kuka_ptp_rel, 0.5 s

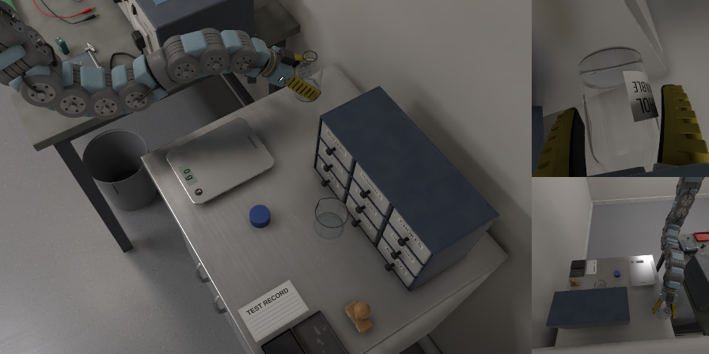R joints 12 7 5 23 3 -20 9, 784 -222 52, 75 -28 -60, 34 94 -1, 82. Torso joints 270. Camera 244 -933 1072, 25 44 -86, 86 -51 -2

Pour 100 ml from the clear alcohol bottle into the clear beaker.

PTP_REL {A1 0.28, A2 -1.00, A3 -0.05, A4 1.33, A5 -0.25, A6 -0.77, A7 0.46}
GRIP(91.5)
